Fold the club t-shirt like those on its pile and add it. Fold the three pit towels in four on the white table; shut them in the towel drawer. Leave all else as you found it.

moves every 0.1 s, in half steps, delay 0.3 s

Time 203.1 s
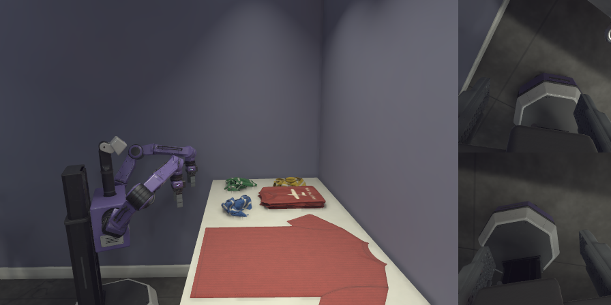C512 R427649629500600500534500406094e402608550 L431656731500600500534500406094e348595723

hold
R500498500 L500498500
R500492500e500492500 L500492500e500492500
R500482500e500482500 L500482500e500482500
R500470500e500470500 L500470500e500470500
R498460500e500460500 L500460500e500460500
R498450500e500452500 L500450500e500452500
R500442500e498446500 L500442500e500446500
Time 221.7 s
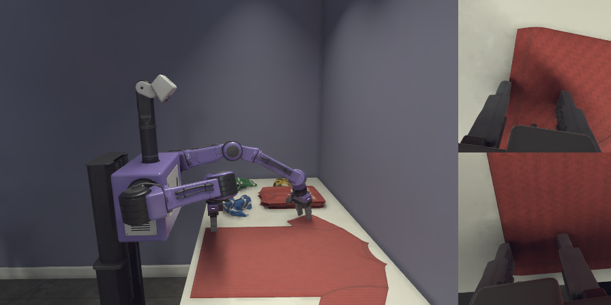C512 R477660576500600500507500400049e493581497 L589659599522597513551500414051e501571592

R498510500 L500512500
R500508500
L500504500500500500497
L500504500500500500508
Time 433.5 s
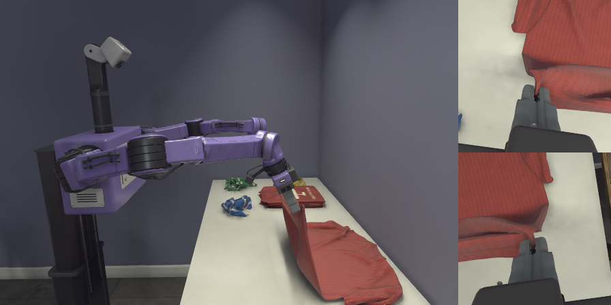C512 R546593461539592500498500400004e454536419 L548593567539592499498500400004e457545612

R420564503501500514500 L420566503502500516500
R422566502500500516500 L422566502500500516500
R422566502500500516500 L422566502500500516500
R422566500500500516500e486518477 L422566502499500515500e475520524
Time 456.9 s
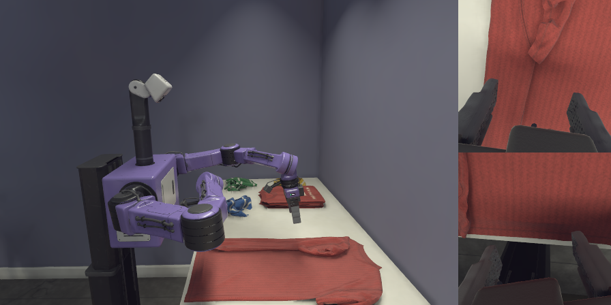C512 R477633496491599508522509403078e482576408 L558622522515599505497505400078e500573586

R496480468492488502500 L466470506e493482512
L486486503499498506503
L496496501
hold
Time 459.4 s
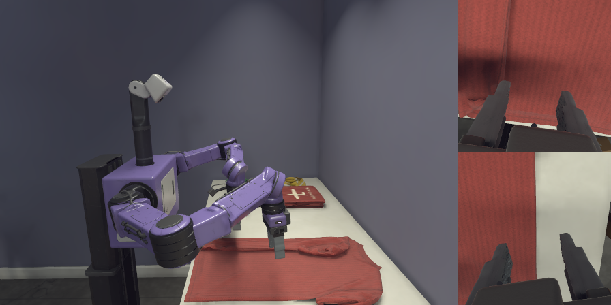C512 R535622454509600501513500401054e470577395 L502628511501600501495501400053e497568595

R599550485503514487500 L432542403500502500500e507516389
R594554488501514487495 L437542400500502500497e500520387
R588556491502512489500 L441540397e493524384
R585558494502512489500 L444540396500502500497e485524384
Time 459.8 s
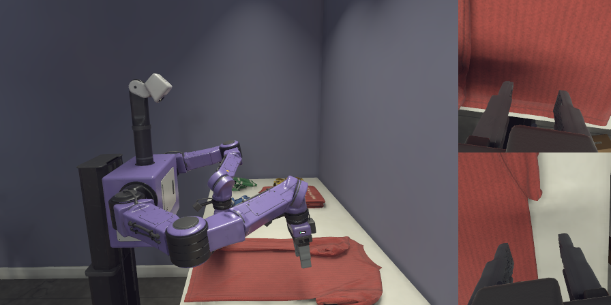C512 R552627451515599501504501400051e476581400 L491635498500600501494501400047e500570580

R583560495502512489500 L444540396e474522383
R577560496502512489500 L449538397e467524389
R564550499502510491500 L457530414e468522407
R548534501503508493497 L470520435500500498500e474518432
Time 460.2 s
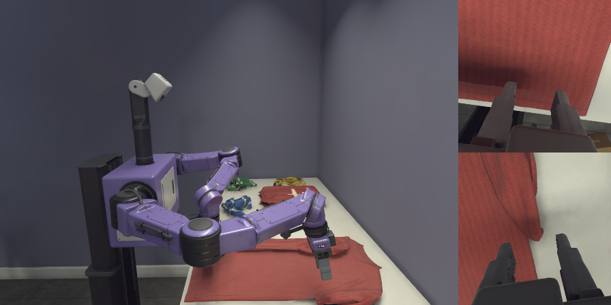C512 R567636449520598501497502400046e482585407 L481642481500600502493502400041e499573561

R528520504501504496500 L483512463e485516462
Le494510485
hold
R502500501500500498500
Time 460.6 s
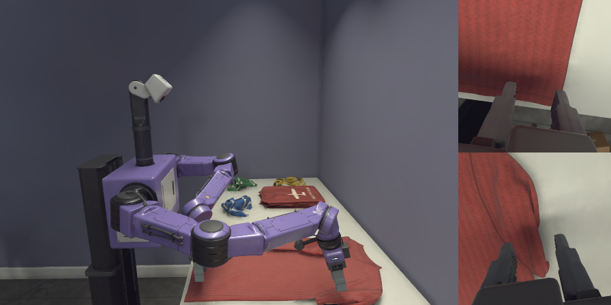C512 R578645448525597501490503401043e487590414 L473648466500600503493503400041e494577545

hold
hold
hold
hold
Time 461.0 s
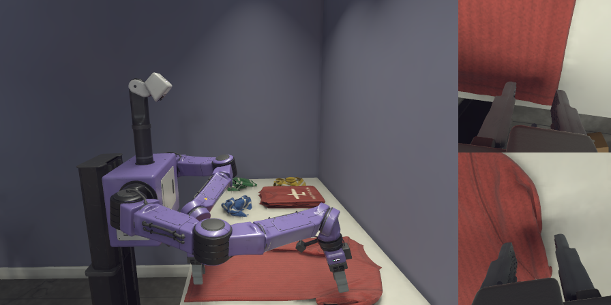C512 R580646448526597501490503401043e488589416 L472648464501600503493503400041e493578542

R508514500 L499512494
R518530500 L499528488
R531552501 L497548480
R539564501e523530552 L498558476499500502500e488540476
R537560501e521530553 L497554478e488556482
R529548501e515524544 L498542482e492564492
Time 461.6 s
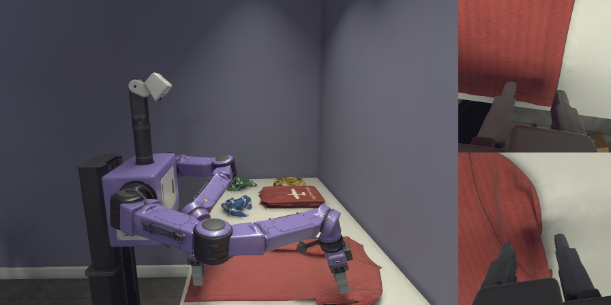C512 R580647448526597500490503401043e488590417 L472649464501600503493503400041e493579542

R517530502e506518527 L498528490e493556497
R506520501e503512514 L499518496e496544501
R502514500 L498514499e496536501
R500514500 L500512500e499526504
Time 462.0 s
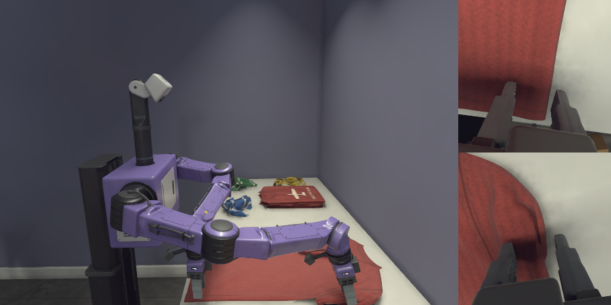C512 R587658448526597501490503401043e492595425 L472659460499600503493503400041e491587538

R500512502 L500512500e498520500
R500512500 L500512500e498514500
L500508500
hold
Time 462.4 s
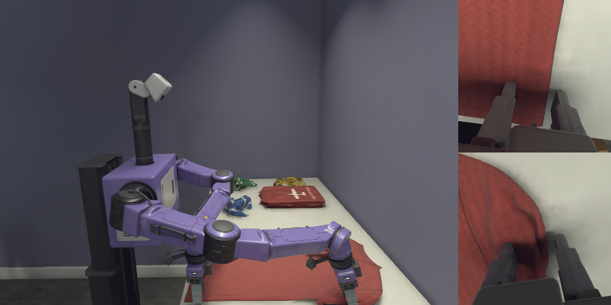C512 R587660448526597501490503401043e493596427 L471661459499600502493502400041e491593539

R500504500
hold
hold
R501504504500500500493 L501500504500500500493
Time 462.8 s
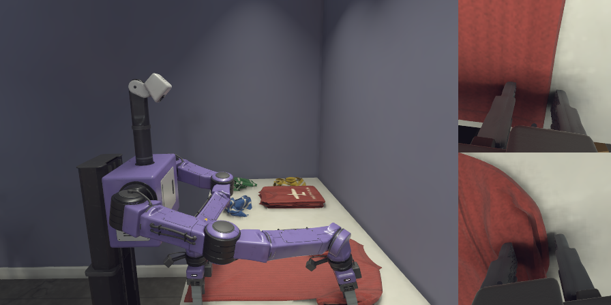C512 R587661448526597501490503401043e493597428 L471663459500600502493502400041e490595539

R501504506500500500486 L501500506500500500486
R500506508 L502500510
R500506508498500500490 L502502510500500500492
R501506512 L500502510
R503506512498500500494 L500502510500500500494
R503506512 L500502510
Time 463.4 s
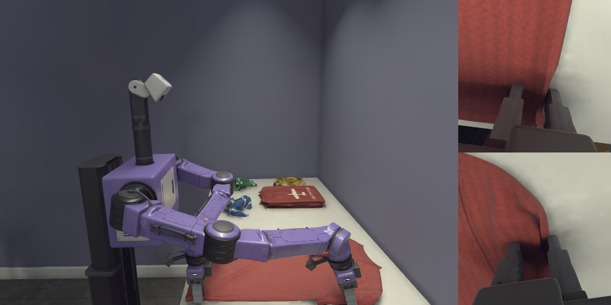C512 R588661449526596501490504401029e493597428 L471663460500600502493502400027e491595539

R501506512500500500495 L502502510500500500495
R501506512 L502502510
R500506510 L502502510
R502506510500500500495 L502502508
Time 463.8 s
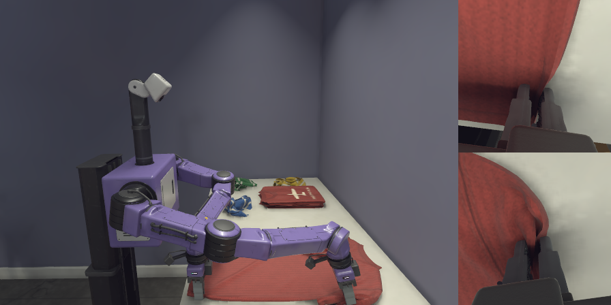C512 R588661450526596500490503401014e493597429 L472663462500600502493502400013e492594541

L501502506500500500495
hold
hold
hold
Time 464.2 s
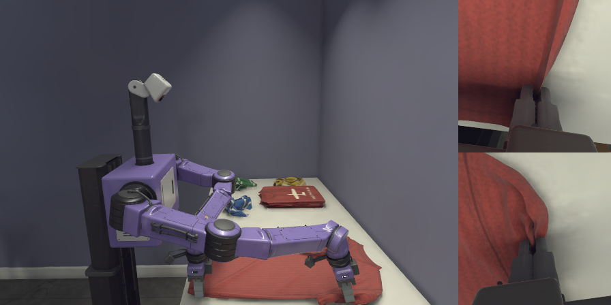C512 R588661452527596501490503401005e493597430 L472663463500600502493502400006e492594542

R500488510498498500500 L502488510500498500500
R499468523496496499500 L503474522498496500500e514488523
R500442543495496497500 L503456536496492501500e522478542
R498424560495494495500 L501446547496492501500e524474550
R499416574496494493500 L500442553496494501500
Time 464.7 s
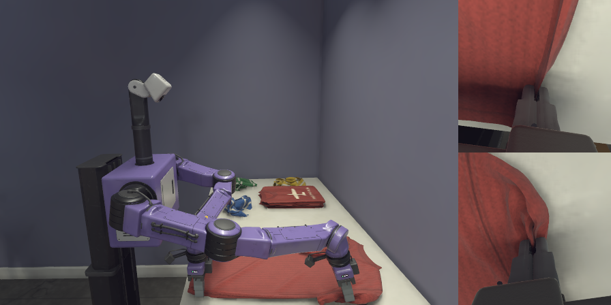C512 R588661453527596500490503401005e493596430 L472663464500600502493502400003e493593543

R499418582498492490500e508468515 L499446556
R501428592499492488500e509474522 L501454555
R503438598499492486500e509480529 L501462557
R501466600492494483500e509486539 L502478561490500500500
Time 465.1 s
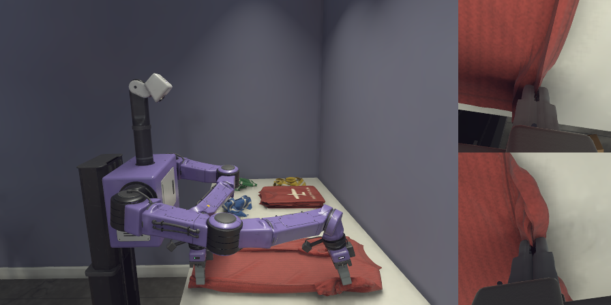C512 R588650462529596498493500400005e494591431 L472655471500600500497500400003e497589550

R502494602487496479500e512492549 L501496564480500501500
R501528598480500478500e511510563 L501516566469500501500
R502550596478500478500 L501530566464500503500
R502560588477500481500 L502536561459500501500
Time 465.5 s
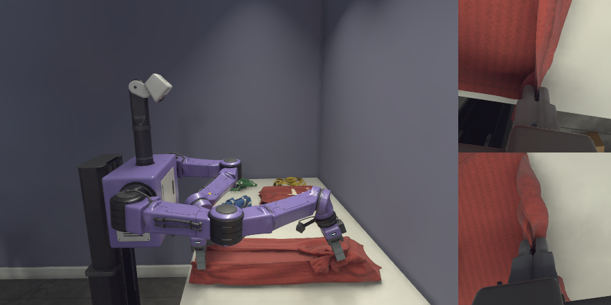C512 R588640477536593498497499400005e496587435 L472648480500600498498498400003e500585560

R501562580477500481500 L499536558457500502500
R501558572477500483500 L498534554457500502500e449578650
R499554566478502487500 L499530549457500502500e432576646
R502544551481502490500 L499526539465500500500
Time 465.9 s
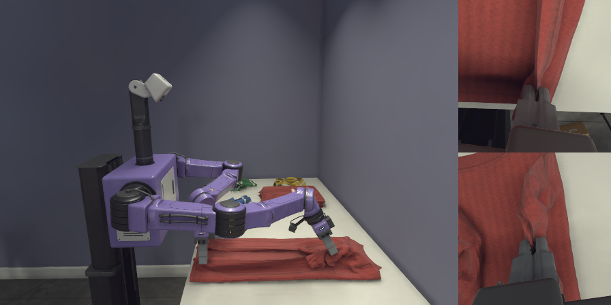C512 R589646493547587488497488401005e498590447 L473652491499598479498479402003e500594582

R501530537486500493500 L500518527473500500500
R500518518493500496500 L499512515
L499506504494500499500
hold
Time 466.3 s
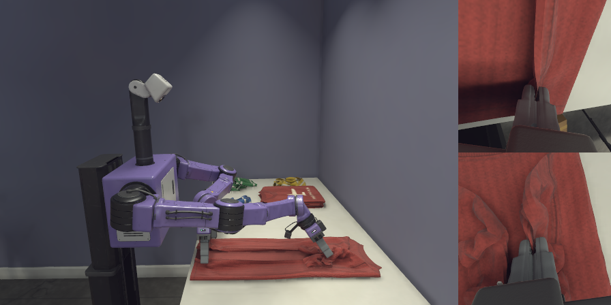C512 R589656504553581476494476403005e496594464 L473657499498590456498456410003e491606606

L500500500
hold
hold
hold
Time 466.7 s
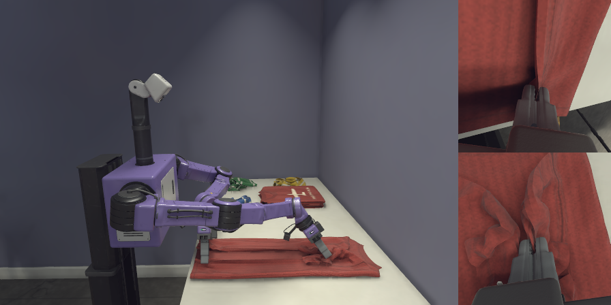C512 R589658506555579474494473404005e495596469 L473658501498587450498450413003e487608611

hold
hold
R499496502500500500513 L499496506498500500515
R496494507500500500530 L501494512498500500532
R494492510 L500492518
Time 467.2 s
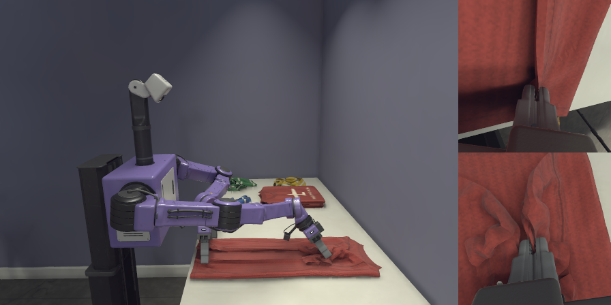C512 R589658507555579474494473404005e495596469 L473658501498587450498450413003e487608611

R492490510500500500506 L501490520502500500506
R490482511503498505500 L501488522508500500500
R486470510509498510508 L505482528516500500508
R473446508512496518500 L507466537522500499500e516456496
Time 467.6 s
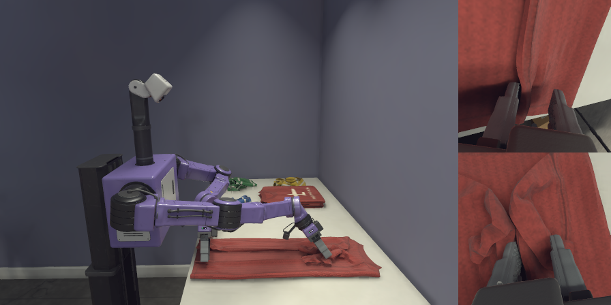C512 R588657508555579474494473404041e495595469 L473657503498586450498450414041e486607613

R458424506516496523508e513464443 L511450547529500499508e520440497
R449414500517498527500e512462439 L512444551532502503500
R445414493516500531508e508462447 L514444550530502507508
R440418479515504536500e504464448 L515444548531502511500
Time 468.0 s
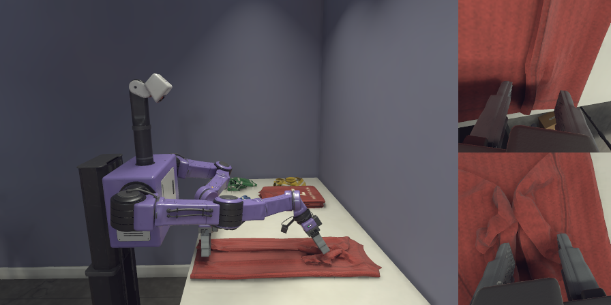C512 R585651509550584478497477403057e496592466 L474653508499590457498457410057e487602615

R433418469515504538507 L519442545530502513507
R429416459515504536500 L521440544528502512500
R427416452514504534506 L520440542526502512506
R426416448512504532500e492462430 L520440542523502511500e497444505
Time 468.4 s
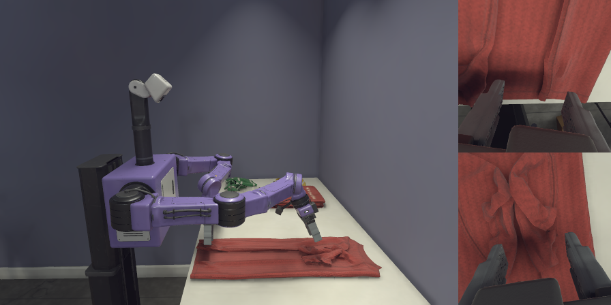C512 R577639508537592486500485401065e498586456 L476645516496596472499472404065e489591615

R426418448511504530505e488462431 L522440542523502511505e497448503
R426418448511504528500e484462432 L524440542521502509500e494452501
R428420447510504526500e483460436 L524442540519502510500
R440432455507502521500 L520452532516502508500
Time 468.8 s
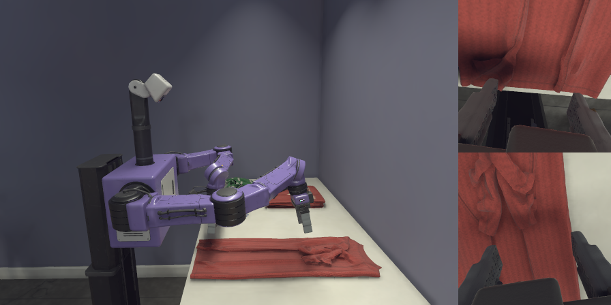C512 R564623500517598494499494400083e498579444 L480634524488599488499487401083e490580615

R455450466506502517500 L514464523512502505500
R473472482 L508480515
R487486491501500506503 L504490507504500501503
R496496499
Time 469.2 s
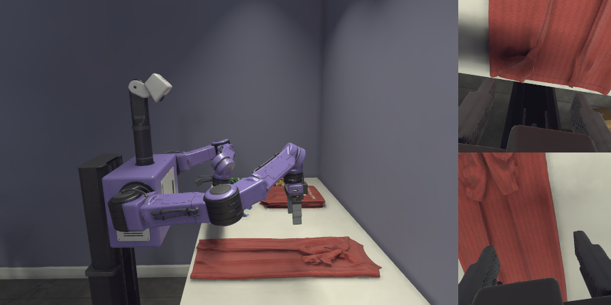C512 R553611492504600499498499400083e495573433 L483625530483599498498497400083e489573615

L500500502
hold
hold
R500500500
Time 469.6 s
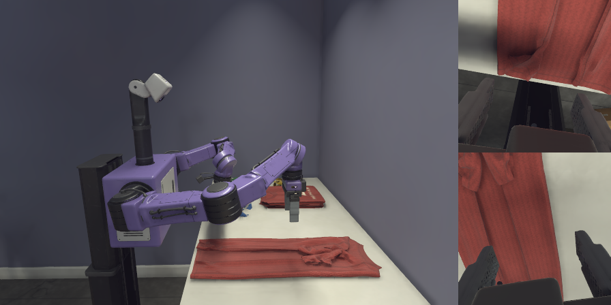C512 R550608490500600500498500400086e494571430 L484623531482598500498500400086e488570615

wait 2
B504500500
B516500500
B532500501
B545500502
L512504499 B552500502
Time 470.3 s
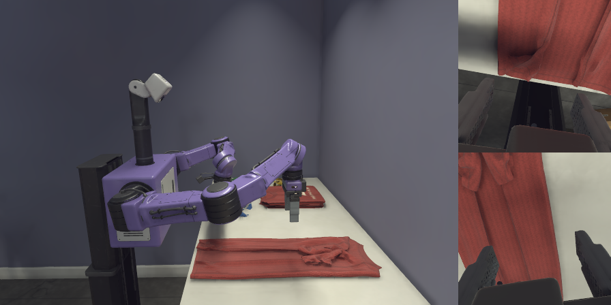C512 R550608490500600500498500400086e494571431 L484623532482598500498500400086e489570615

B551500502
B543500501
B529500501
hold
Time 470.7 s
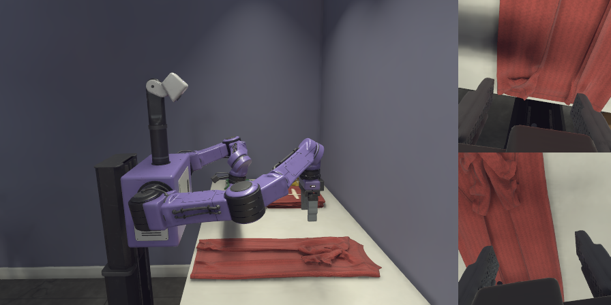C512 R565608490501600500499500400086e512571430 L499623531483598500498500400086e506570615

hold
hold
hold
hold
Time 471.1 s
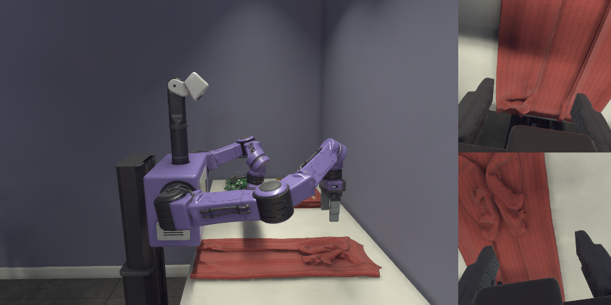C512 R583609491500600500499500400086e526571430 L516624531482598500499500400086e519570615

hold
hold
hold
R504506499500500498497 L521504503499500496497
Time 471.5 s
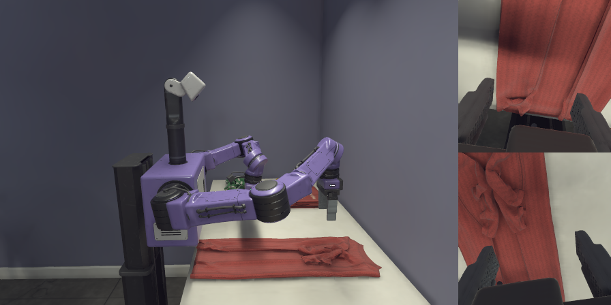C512 R581608491500600500499500400086e525571430 L514623531482598500499500400086e518570615

R516518496499500496492 L549512507501500494492
R527534494501500494500 L585520511500500490500e501518504
R533542492500500492495 L608524513501500487495e504524501
R537546489500500492500 L621526516500500484500e506530499
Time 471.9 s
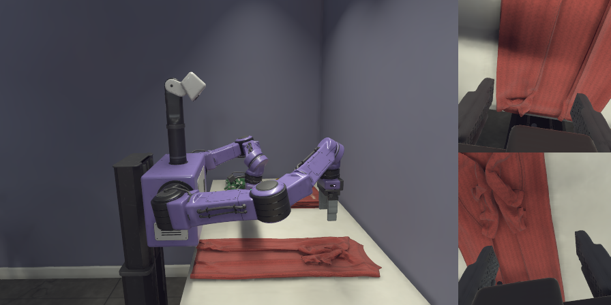C512 R581608491500600500499500400086e525571430 L514623531483598500499500400086e518570615

R537546489500500492496 L627526517500500484496e507528496
R537548491500500490500 L630528518500500482500e507530496
R537548491500500490495 L630528518500500482495e511532487
R539548491500500490500 L630528518500500482500e511532487
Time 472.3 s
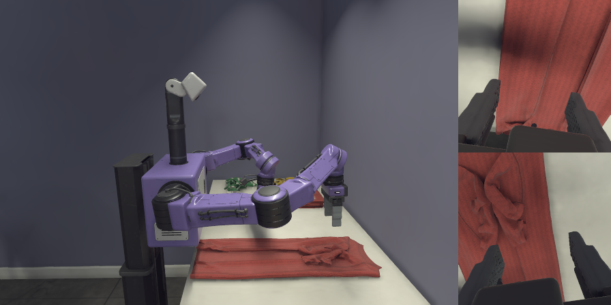C512 R586615489504600500499500400073e526575431 L531627533489599500498500400073e519574615

R539546491500502490496 L629528516500500482496e515532478
R539548491500502490500 L629528516500500482500e515532478
R538548489500502490495 L629528516500500482495e518530473
R538548489500500490500e499518504 L632526518500500482500e517528469
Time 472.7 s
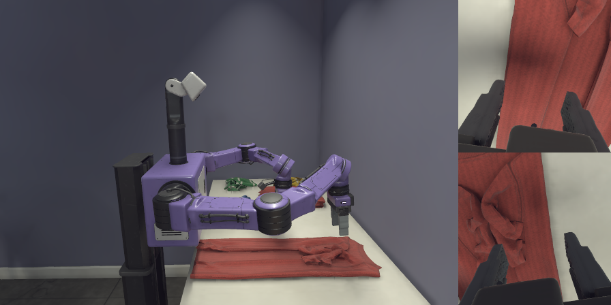C512 R592623488510600500499500400064e526580431 L552632536498600500498500400064e520579613

R537546491500500490496e502528508 L631526516500500482495e516526463
R537546491500500490500 L629528516500500482500e519528458
R537546491500500490495 L629528516500500482496e518528455
R539548491500500490500 L629526516500500482500e520526446
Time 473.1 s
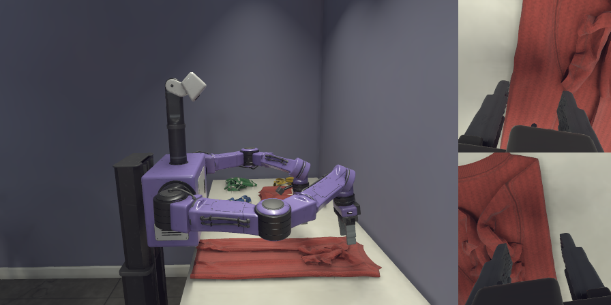C512 R599631486515599500498500400055e527585433 L574636539508600500498500400055e523584609

R537546491500500490500 L625526515500500482500e519522442
R531538493500500492500 L606520512498502484500e516516447
R523528494501500494500 L578516510499502488500e511510458
L547508505e506504474
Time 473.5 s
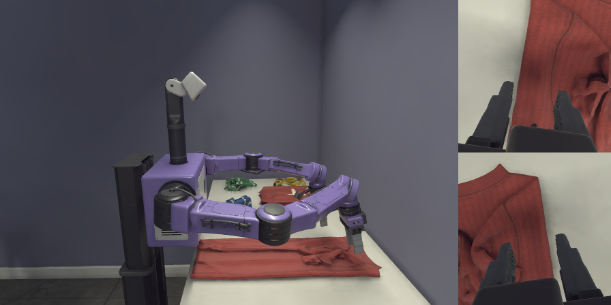C512 R605638485520598499498500400046e527589435 L596641542517599500499500400046e527588601

R505506497500500498497 L521502501499500494497e504504489
R500500500500500498497 L508498498499500496497
L502498500
R498500500500500500500
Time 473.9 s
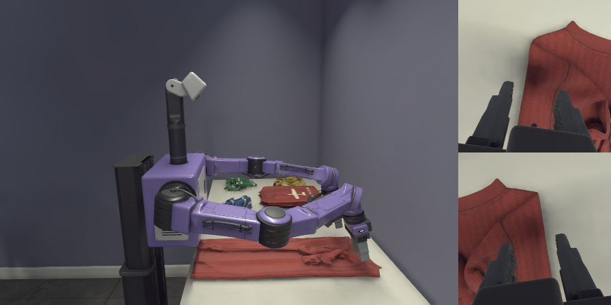C512 R610644484524597499498500400046e527592437 L610644544523597500498500400046e529590593

R500500500
hold
hold
hold
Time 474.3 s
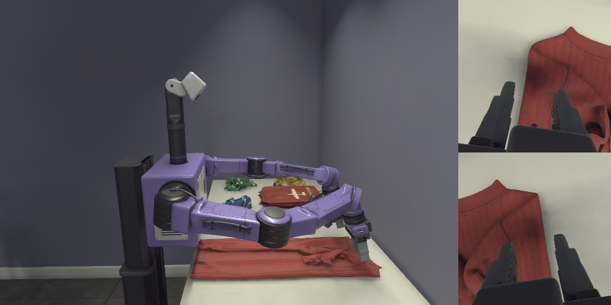C512 R610644484525597499498500400043e527592436 L611644544524597499498500400043e529590593

R506508499502500500500 L506510501
R512520499502500500497 L513520501498500500497
R522536497504500499500 L521536501
R528546497504500499496 L527544500496500501500
R532552496504498499500 L531552501496500499500
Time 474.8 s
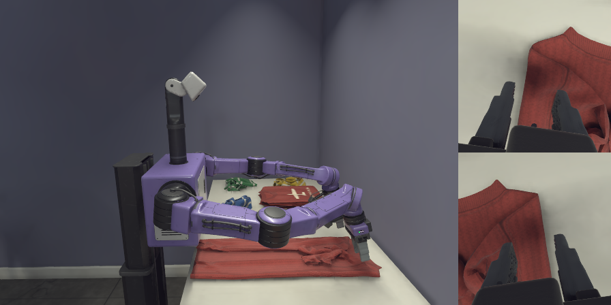C512 R610644484524597500498500400043e527592437 L611644544524597499498500400043e529591593

R533552498504498501500 L531550501496500499497
R528542497504498499500 L525544500496502499500
R520532499504500499500 L518532500
R512522499 L511524502
